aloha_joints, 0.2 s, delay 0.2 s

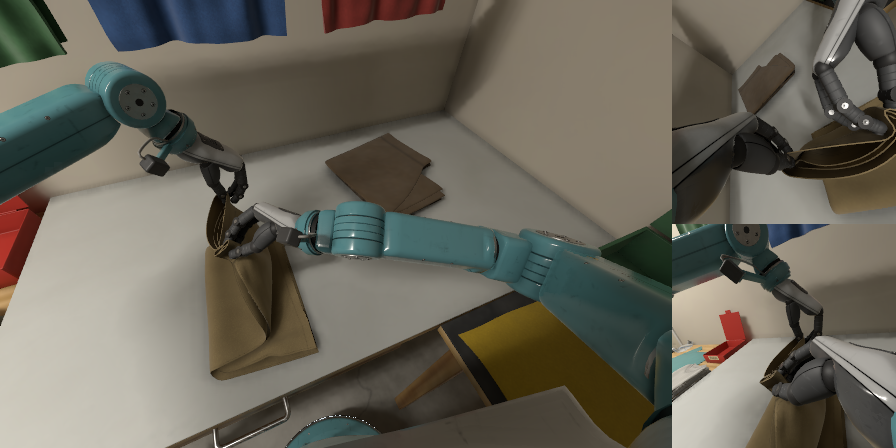R joints 54 27 -69 118 27 -46 95, 424 95 997, -13 81 -58, 98 19 5, 6, tips 15 44 124, 22 64 125, 4 65 125. L joints 89 30 -78 83 85 -73 -15, 554 119 998, -4 23 -97, -42 88 23, 0, tips 17 -49 123, 22 -63 125, 5 -53 125. Torso joints 318. Base. Head -12 50. Camera 140 -16 1369, 63 -13 -77, -21 -98 0
[1.547, 0.531, -1.364, 1.442, 1.475, -1.268, -0.268, 0.00, 0.017, -0.049, 0.123, 0.022, -0.063, 0.125, 0.005, -0.053, 0.125, 0.946, 0.474, -1.210, 2.068, 0.477, -0.803, 1.661, 0.06, 0.015, 0.044, 0.124, 0.022, 0.064, 0.125, 0.004, 0.065, 0.125, 0.318, 0.000, 0.000, 0.000, -0.208, 0.873]

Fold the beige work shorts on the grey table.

[1.574, 0.728, -1.279, 1.529, 1.596, -1.330, -0.373, 0.00, 0.019, -0.079, 0.106, 0.020, -0.043, 0.117, 0.005, -0.042, 0.119, 1.100, 0.214, -1.238, 2.007, 0.469, -1.078, 1.730, 0.00, 0.020, 0.075, 0.106, 0.020, 0.042, 0.117, 0.004, 0.053, 0.120, 0.318, 0.000, 0.000, 0.000, -0.208, 0.871]
